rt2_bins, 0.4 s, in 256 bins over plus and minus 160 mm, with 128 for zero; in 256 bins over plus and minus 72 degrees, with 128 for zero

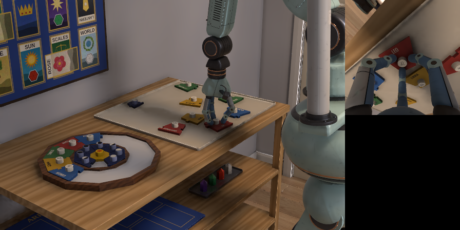R 369 -8 29, 0 0 -100, 92 40 0, 32, tips 0 -24 146, 20 11 146, -21 12 147. Base. Camera -548 1357 707, 58 -72 -37, -78 -62 -1

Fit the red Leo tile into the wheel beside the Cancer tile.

0 128 128 128 128 128 128 227 128 135 128 121 124 128 135 124 128 128 128 128
